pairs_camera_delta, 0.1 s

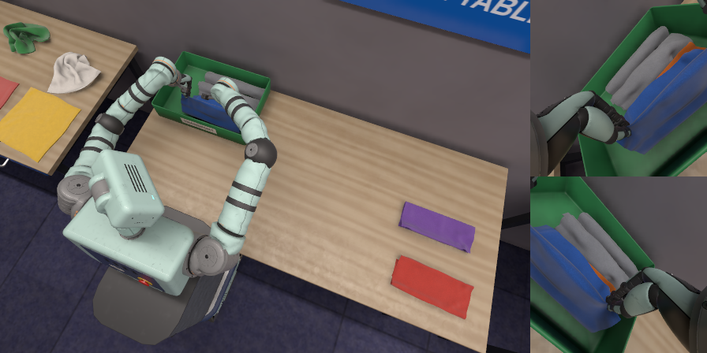R -124 -263 1160, -8 53 84, 35 -77 52, 0, tips 13 33 105, 21 38 104, 3 39 106. L -313 -333 1185, -8 53 85, -36 78 -52, 0, tips 13 -29 105, 17 -39 104, 5 -39 106. Base. Camera 1122, 0 -34 -94

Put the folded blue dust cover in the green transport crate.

R: position x=+6 y=-9 z=+14 rotation rx=-0.6 ry=+0.2 rz=+0.5 thumb thumb_x=+1 thumb_y=+18 thumb_z=-8 index index_x=-5 index_y=-8 index_z=-4 middle middle_x=+1 middle_y=-7 middle_z=-3 | L: position x=+5 y=-10 z=+13 rotation rx=-0.6 ry=-0.5 rz=+0.2 thumb thumb_x=+2 thumb_y=-19 thumb_z=-7 index index_x=-1 index_y=+11 index_z=-5 middle middle_x=-1 middle_y=+6 middle_z=-3 | base forward=+0 left=+0 turn_left=+0.0
